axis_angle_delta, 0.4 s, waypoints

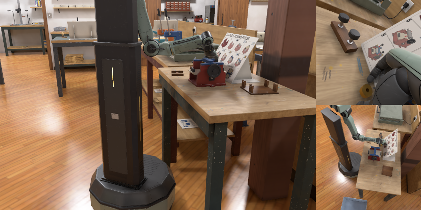R 378 -404 902, -1 0 -100, 99 -12 -1, 30, tips 20 22 149, 20 90 150, 7 52 89, -13 48 79. Base. Camera -1486 -824 1300, 87 37 -32, 39 -92 0

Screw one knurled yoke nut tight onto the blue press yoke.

position: 0.0 0.0 0.0; rotation: -0.03 0.00 1.00 0.5; gripper: 2.1; thumb: 0.0 0.6 0.0; index: 0.0 -0.5 0.0; middle: 0.0 0.0 0.0; ring: 0.0 0.0 0.0
base: 0.0 0.0 0.0
